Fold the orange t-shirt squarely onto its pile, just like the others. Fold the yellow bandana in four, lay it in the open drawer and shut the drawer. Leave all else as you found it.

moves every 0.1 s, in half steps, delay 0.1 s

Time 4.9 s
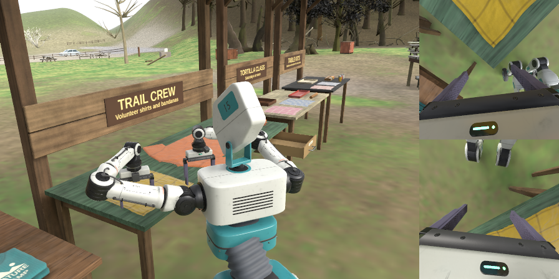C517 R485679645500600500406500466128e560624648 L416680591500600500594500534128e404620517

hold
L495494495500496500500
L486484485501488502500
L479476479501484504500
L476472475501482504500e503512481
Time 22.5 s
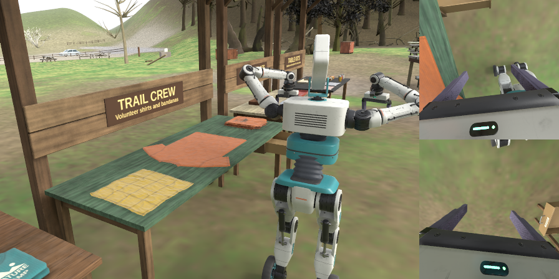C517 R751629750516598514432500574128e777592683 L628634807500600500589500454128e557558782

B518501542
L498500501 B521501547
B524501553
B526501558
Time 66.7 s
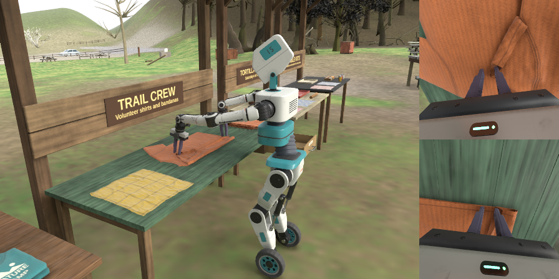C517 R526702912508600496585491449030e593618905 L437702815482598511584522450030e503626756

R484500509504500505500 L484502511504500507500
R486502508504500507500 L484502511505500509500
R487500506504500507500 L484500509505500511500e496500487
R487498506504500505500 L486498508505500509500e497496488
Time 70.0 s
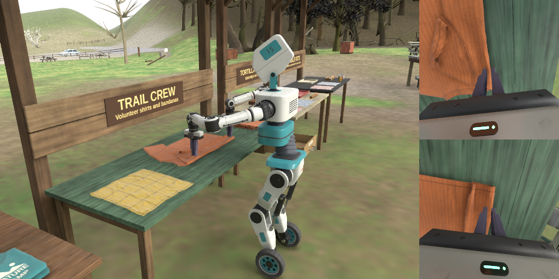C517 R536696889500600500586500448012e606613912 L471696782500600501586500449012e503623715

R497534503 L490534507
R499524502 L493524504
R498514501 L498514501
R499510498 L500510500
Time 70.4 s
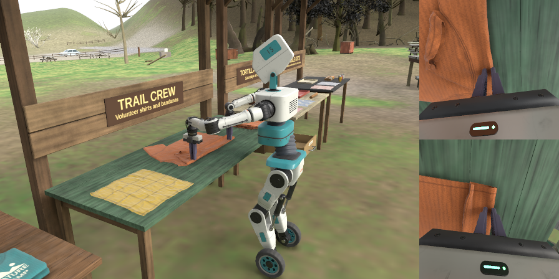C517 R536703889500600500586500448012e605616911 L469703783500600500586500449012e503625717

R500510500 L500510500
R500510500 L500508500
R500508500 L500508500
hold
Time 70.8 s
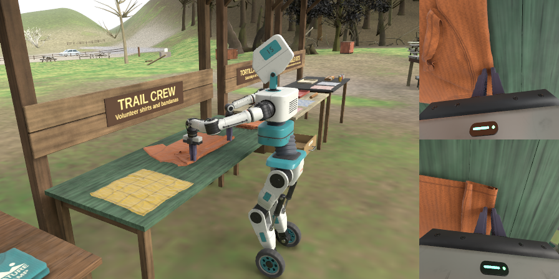C517 R536705889500600500586500448012e604617911 L469704783500600501586500449012e503626717

hold
hold
R504504499 L504504499
R509504495 L509504495
R516504491 L516504491
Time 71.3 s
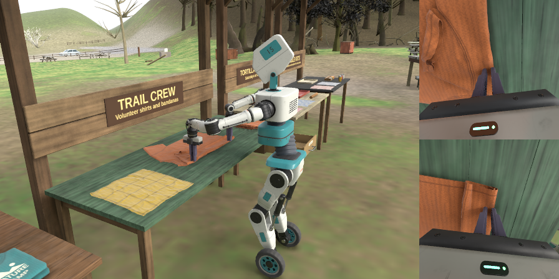C517 R536705889500600500586501448012e605617911 L469705783500600501586501449012e503626716

R521504488 L520502488
R523504487 L521502486
R523504487 L523504485
R527504484 L523504485
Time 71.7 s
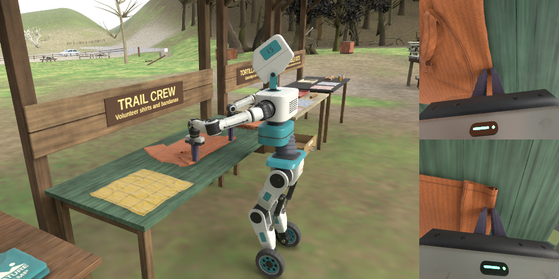C517 R540705887499600500586501448012e608617913 L473705781499600501586501449012e504626712

R529504484 L527504484
R529506484 L528504482
R531506483 L530504481
R527504486 L523504485
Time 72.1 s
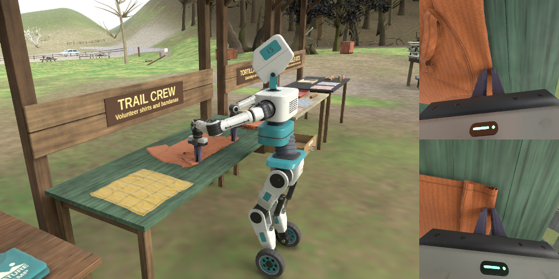C517 R545705883499600501586501448012e612617914 L479705778499600501586501449012e506625707

L512504492
R505506496
hold
hold
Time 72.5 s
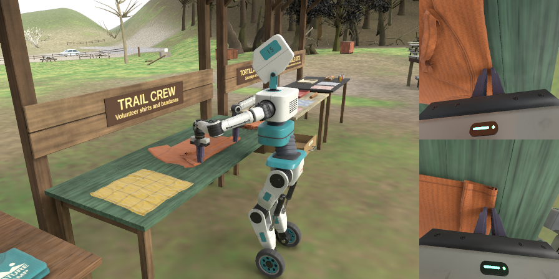C517 R547705882499600500586501448012e612617914 L481705776499600501586501449012e507625706

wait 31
R509504495 L507504494
R516504491 L514504490
R521504488 L521504488
R525506487 L525504485
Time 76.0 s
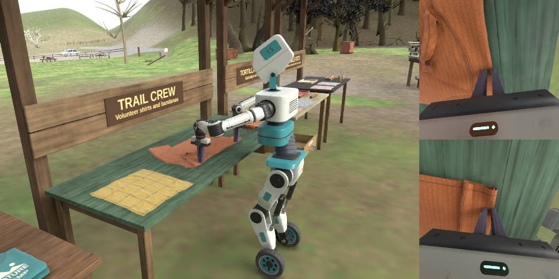C517 R550705881499600500586501448012e614617915 L483705775499600501586501449012e508625704

R529506484 L526506482
R532504481 L530506481
R534506482 L534504480
R534506482 L536506480
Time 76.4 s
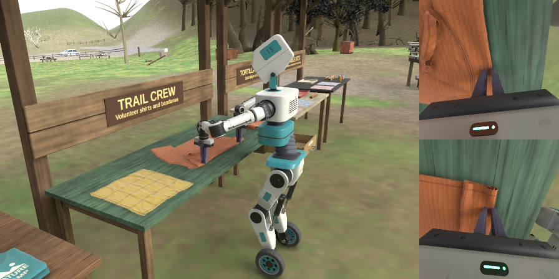C517 R555705877499600500586501448012e617617916 L489705771499600501586501449012e510624699

R538506479 L535506478
R538506479 L537506477
R540504478 L537506477
R540506478 L539506475
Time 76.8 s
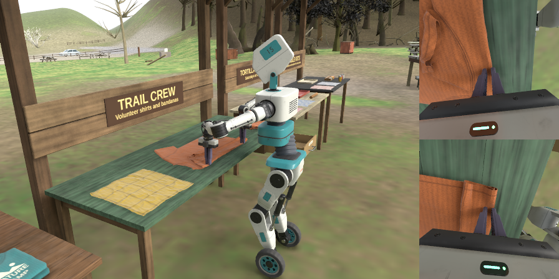C517 R563705873499600500586501448012e621617916 L497705767499600501586502449012e513624694

R538506479 L539506475
R539504477 L539504477
R538504479 L537506477
R536504480 L535506478
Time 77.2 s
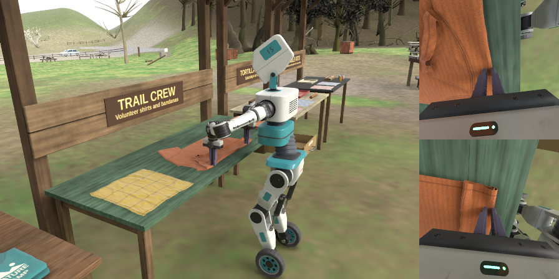C517 R570705868499600500586501449012e625618917 L504705762499600501586502449012e516622689

R536504480 L535504478
R534504480 L534506480
R533506483 L532506481
R529504484 L530504481
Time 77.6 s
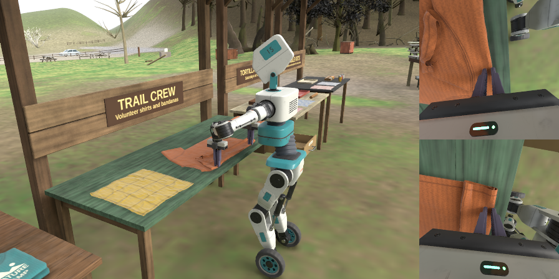C517 R577705864499600500586501448012e627619917 L511705758499600501586502449012e519621685

R527504486 L525504485
R523504487 L521504488
R516504491 L516504489
L509504493
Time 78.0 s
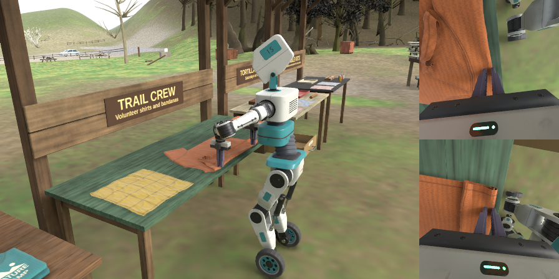C517 R581705862499600500586501449012e629619917 L515705756499600501586501449012e521620682

hold
hold
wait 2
R504498499 L502498499
R504490499 L502490499498500499500
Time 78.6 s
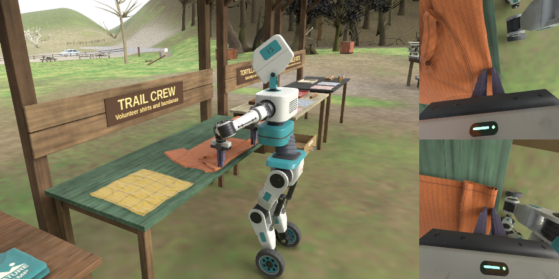C517 R581704862500600500586501448012e629619917 L515704756499600501586501449012e522620682

R500482500 L500482500
R498478501 L498478501
R498480501499500498500 L498478501
R497480503499500498503 L496478501498500499503
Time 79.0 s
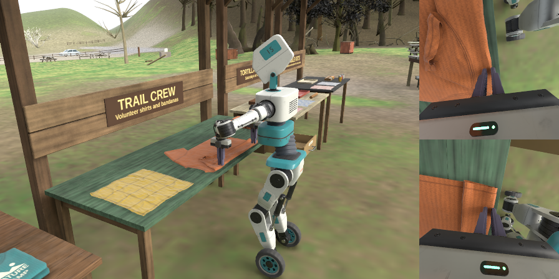C517 R581700862500600500586500448012e629618918 L515700756500600500586500449012e521619682

R495478505 L493480504
R491480507500498500506 L488480510500500500505
R485480513 L480480518
R479480521500500500504 L474480524500500500504
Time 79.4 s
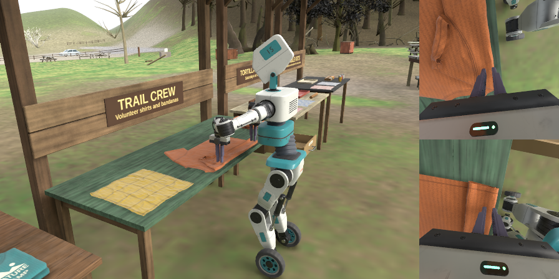C517 R579695864500600500586500449018e629615918 L513695758500600499586500449017e520619684

R473480528 L463480531
R466480534500500500503 L453480540500500500503
R459482540 L445482549
R457482545500500500503 L436482553500500500503
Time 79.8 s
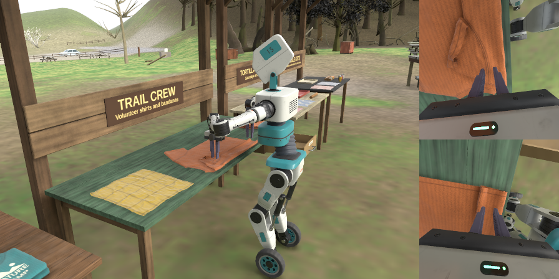C517 R572691871501600500586499449024e629613918 L503691767501600499586499449024e513621693

R451482549 L431482559
R448484552500500500503e483486499 L427484564501500502500e463498569
R445486555e479488498 L423486565
R445488557e479490498 L423486565501500502505
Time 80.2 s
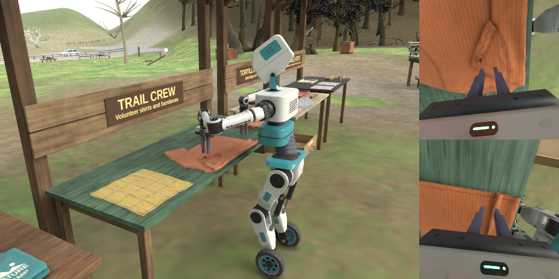C517 R560687883501600499586499449030e626611918 L486687780501600499586498449027e505621708

R447490556 L423488565
R447490554501500502504 L425490565
R449492549 L430492561
R459494545 L440494552
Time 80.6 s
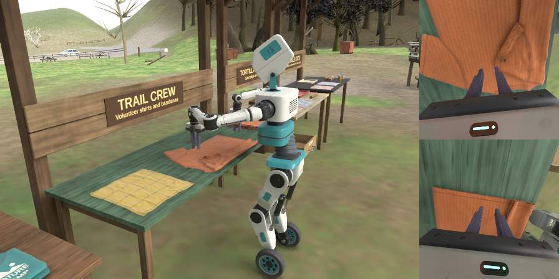C517 R548685895501600499586499449034e620610917 L470685795501600499586498449032e500620727

R476496525 L462496529
R491498507 L486500510501500502503
hold
R500500500 L499502498501500502500
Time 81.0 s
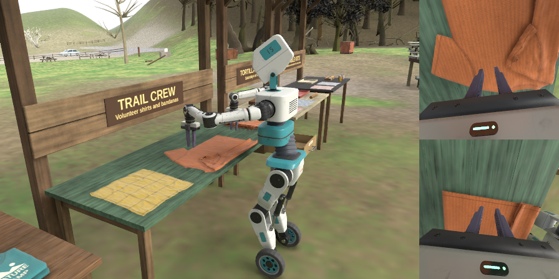C517 R545684898501600499586499449034e618610916 L466684799501600499586498449032e500620733

hold
L500500500501500502503
hold
hold
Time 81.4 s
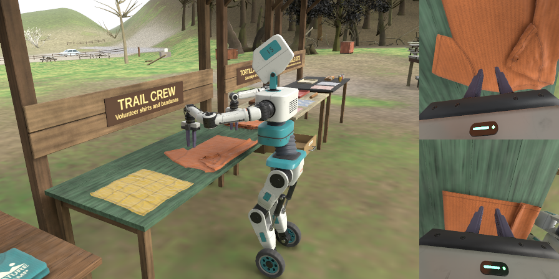C517 R545684898500600499586499449034e618610916 L465684799500600499586500449035e500620732

B501500500
B509500500
B523500500
L498504501499500498500 B538500500
B549500501
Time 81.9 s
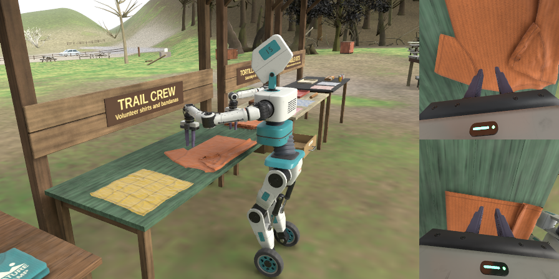C517 R540684901500600499586500449034e610610921 L460684802500600499586500449035e492620736

L498502501 B553500501
B552500500
B544500500
B532500500
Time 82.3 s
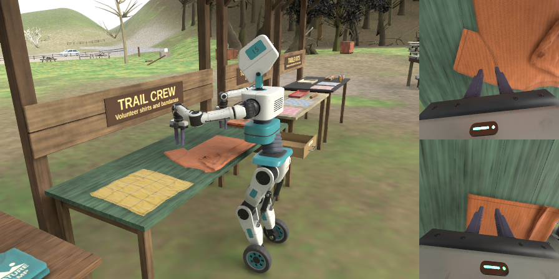C517 R519685913500600499586499449034e590610932 L440685813501600499586499449035e472620748

B516500500
hold
hold
hold
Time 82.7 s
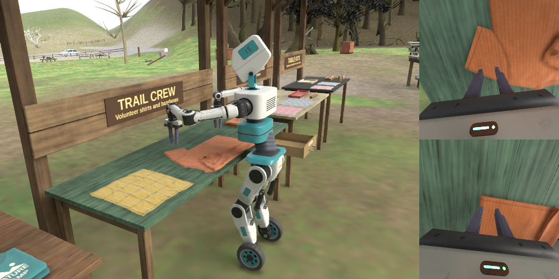C517 R514684916501600499586499449034e586610934 L434684816501600499586499449035e469620750

hold
hold
L500500500
hold
hold
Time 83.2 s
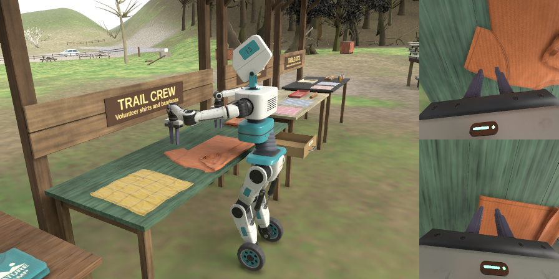C517 R514684916500600499586499449034e587610934 L435684816500600499586499449035e469620750

R499508502 L491508505500500500497
R497518505500500500497 L484518509
R496526507 L479524514
R494528510 L473528516
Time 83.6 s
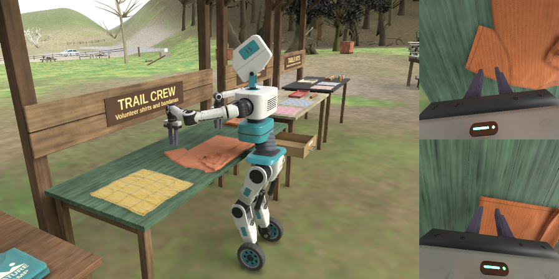C517 R514688917501600499586499449034e586611934 L432688818501600499586499449032e469621753

R494530510 L470530519
R494532510 L468532519
R496534509 L468532519501500502500
R494532510502500501500 L468532519502500501497
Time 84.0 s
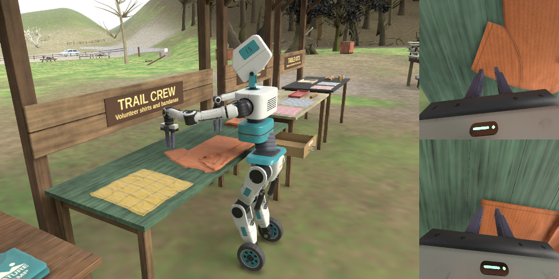C517 R513695919501600499586499449031e585614933 L425695822501600499586499449032e470623763

R494530510 L470532519
R494528510 L471528516501500502500
R496524509 L475524515
R497520505 L480520512
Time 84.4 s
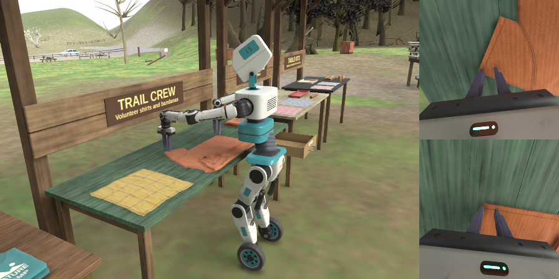C517 R511701921500600500586500449031e584617933 L419701826501600500586499449029e472625774

R497514503 L488514508
R498510501 L494508502
R502510499 L500508500
R502510499 L500510500
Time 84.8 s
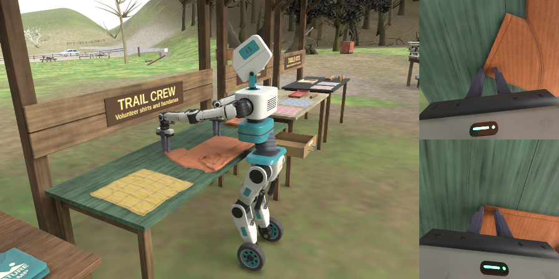C517 R511704921500600500586500449031e583618932 L417704826500600500586500449029e473626778

R500510500 L500510500
R500508500 L500508500
R500506500500500500497
R500506500500500500496 L500504500
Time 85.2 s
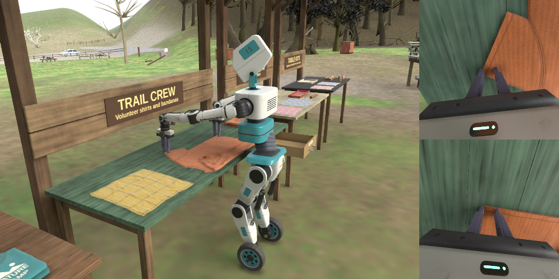C517 R511705921500600500586500449031e583619932 L417705826500600500586500449029e474626778

R500506500500500500508
hold
hold
hold
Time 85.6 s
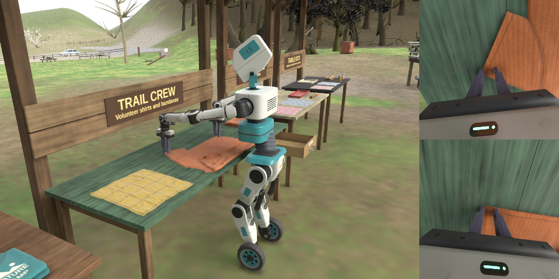C517 R511705921500600500586500449027e583619932 L417705826500600500586500449029e474626779

hold
hold
hold
R502504499500500500492 L502504499500500500490
R504506499 L504504499500500500490
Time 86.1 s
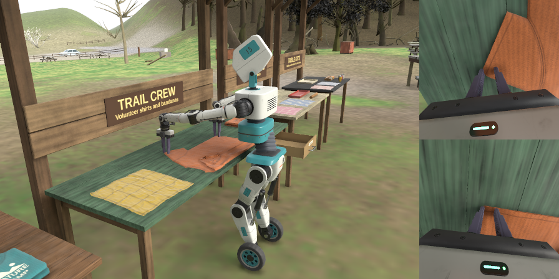C517 R511705921500600500586500449029e583619932 L417705826500600500586500449029e474626778

R503506497500500500490 L505504496500500500490
R506504498500500500494 L505506496
R506506498500500500490 L505506496
R506506498 L505506496500500500490
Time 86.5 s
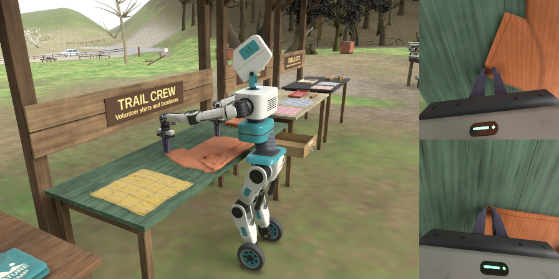C517 R512705921500600500586500449009e584619932 L418705826500600500586501449019e473627775

R505506496500500500497 L505506496
R505506496 L505506496499500498497
R506506498 L505506496499500498495
R508506498 L505508496
